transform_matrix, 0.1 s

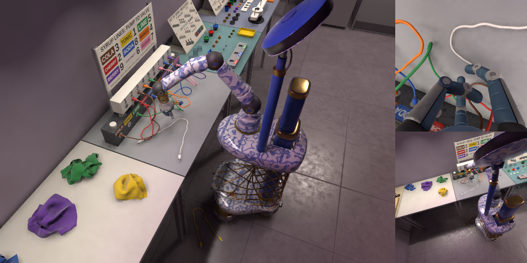R 507 133 937, -7 -25 -96, 25 93 -26, 26, tips 0 28 102, 15 9 146, -15 9 147. Base. Camera -143 1226 2169, 27 -62 -74, -92 -39 -1
matrix: -0.965 0.252 -0.073 0.507 0.262 0.932 -0.252 0.133 0.004 -0.262 -0.965 0.937; gripper: 0.026; thumb: 0.000 0.028 0.102; index: 0.015 0.009 0.146; middle: -0.015 0.009 0.147
base: 0.000 0.000 0.000

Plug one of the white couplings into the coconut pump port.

matrix: -0.966 0.251 -0.069 0.506 0.260 0.933 -0.249 0.130 0.002 -0.258 -0.966 0.909; thumb: 0.000 0.029 0.103; index: 0.015 0.009 0.147
